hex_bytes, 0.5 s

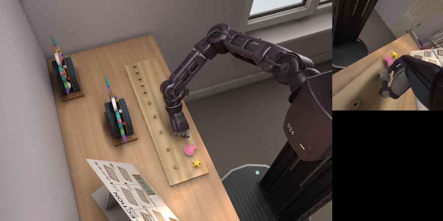R 61 1170 644, -8 100 -4, 50 0 -87, 13, tips 15 21 91, 15 56 92, 5 38 55, -8 35 50, -18 34 45. Base. Camera 1215, 0 84 54, 100 0 0

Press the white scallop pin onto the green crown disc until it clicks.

6047517C4A5A49B622FFF800800800800800800800800800800800800800800800800800800
